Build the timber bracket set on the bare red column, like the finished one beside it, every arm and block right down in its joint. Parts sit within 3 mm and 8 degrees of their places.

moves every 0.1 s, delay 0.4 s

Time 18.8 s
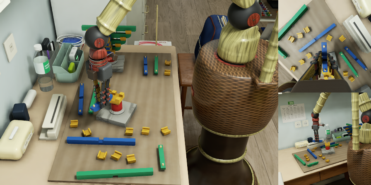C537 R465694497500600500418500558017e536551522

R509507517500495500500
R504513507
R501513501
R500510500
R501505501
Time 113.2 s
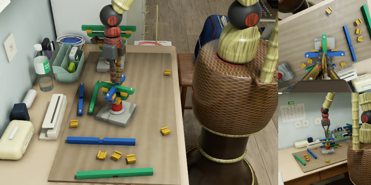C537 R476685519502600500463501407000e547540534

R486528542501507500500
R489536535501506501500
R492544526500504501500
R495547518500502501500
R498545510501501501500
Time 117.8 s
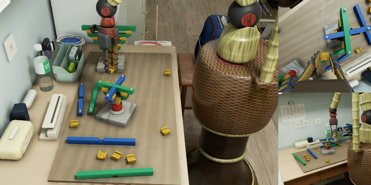C537 R470687544500600500449500414029e543542545

R529495460499495499500
R525503466499496499500
R520509473499497499500
R514514483499498499500
R507516493
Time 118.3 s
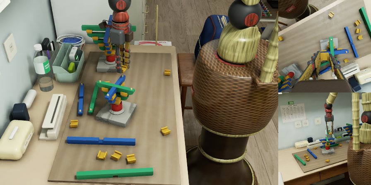C537 R485674523500600501458501409029e559532537

R502515499
R501511501
R501507501
R502504501
hold
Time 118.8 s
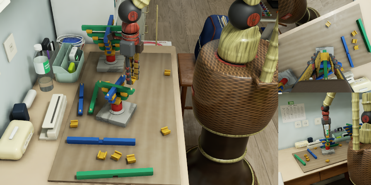C537 R493678511501600500462501407029e560533532

hold
hold
R500500502500499500500
R500502502500498500500
R500504501
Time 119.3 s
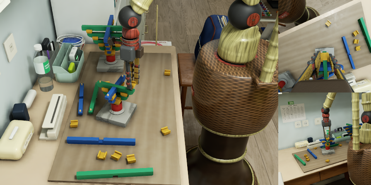C537 R493684511501600500462500408029e558535531

R501505501
R501503501
hold
R501499501
hold
hold
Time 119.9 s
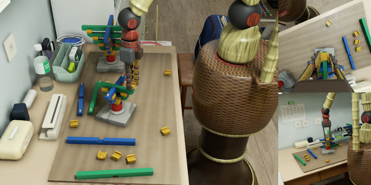C537 R493686511502600500464501407029e556536531

R501498501
R501498501500500500512
hold
hold
hold
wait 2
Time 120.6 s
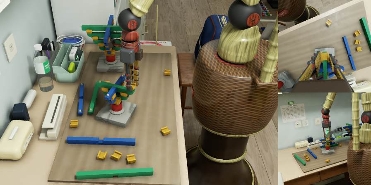C537 R493686511501600500464501407029e556536531

R501497501
R501491501
R501483500
R500472497
R499467491
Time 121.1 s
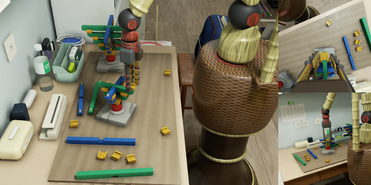C537 R493686511502600500464501407041e556536531

R495476476500502500500
R492492461500503500500
R490508454500504500500
R489517455500504500500
R491522458499503500500
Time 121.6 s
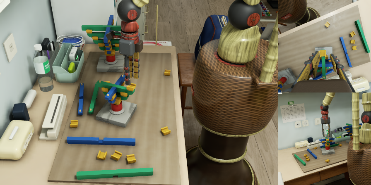C537 R492675508501600500463500407041e562532532

R492525461499503500500
R492527462499503501500
R492529462499503501500
R492531463499503501500
R492533465499503501500
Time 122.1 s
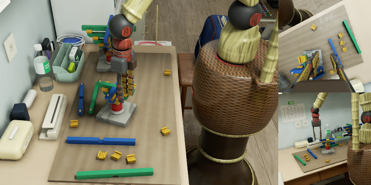C537 R487682485502600501457502410041e554538520

R493535467499503501500
R493536470498503501500
R495535476
R496532482499501500500
R498525490
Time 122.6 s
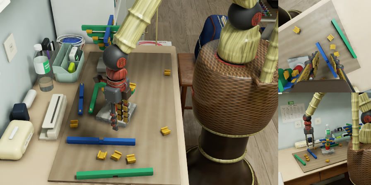C537 R482699465501600502452502412041e543551506

R499518496499501501500
R501509500
R502504502
R501501501
hold
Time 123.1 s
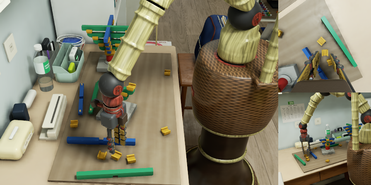C537 R480716454502600501450502413041e535566495

hold
hold
R500505501
R500513501
R501518502
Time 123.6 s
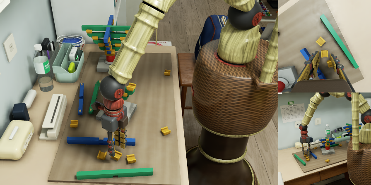C537 R480718454501600501450501414041e534568495

R501518501
R500512501
R501505501
R501500501
hold
hold
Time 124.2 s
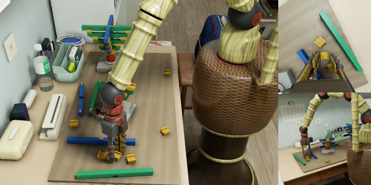C537 R479725454501600501450501414041e532573493

hold
R501498501500500500460
hold
hold
hold
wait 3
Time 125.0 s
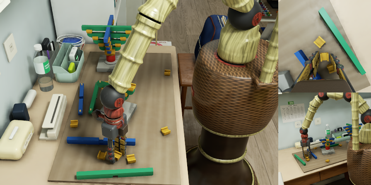C537 R479727454501600501450501414041e531575493

hold
hold
hold
R501494501
R501486501
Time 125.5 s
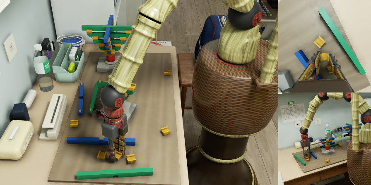C537 R480727454501600501450501414029e531575493

R500475502
R500466503
R499458506500499500500
R498453512
R496452518500499499500
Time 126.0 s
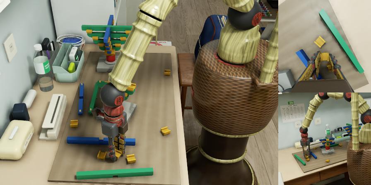C537 R479724454501600501450501414029e532573493

R495454523500499499500
R493457528
R491460532501498500500
R491465537501497500500
R490469540
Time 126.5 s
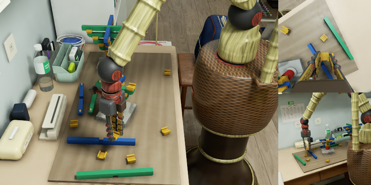C537 R478702460501600500451500413029e538559500

R489473543500498500500
R488476544500497500500
R488480546501497500500
R487483547501497500500
R487487548501497500500
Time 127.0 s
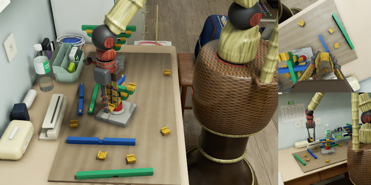C537 R473684478501600500454500411029e543546513

R487491549501498500500
R488494548501498500500
R488497546501497500500
R490501541
R492506534501498500500
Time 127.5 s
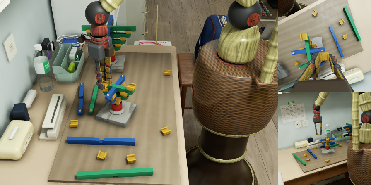C537 R466675502501600499459500409029e544541526

R495510522
R498514510
R500514503500500501500
R501511501
R502507501
